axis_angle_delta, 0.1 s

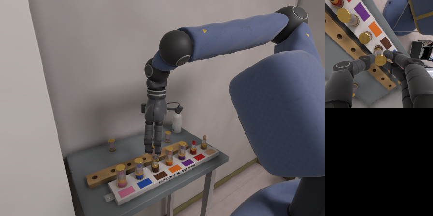R 465 57 115, -5 3 -100, -85 53 6, 16, tips 0 -19 176, 15 20 178, -15 19 178. Base. Camera -24 258 469, 85 -39 -37, -41 -91 2

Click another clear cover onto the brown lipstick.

position: 0.0 0.0 -0.6; gripper: 0.1; thumb: 0.0 2.6 -1.2; index: 0.0 -2.1 -0.9; middle: 0.0 -2.3 -0.9
base: 0.0 0.0 0.0
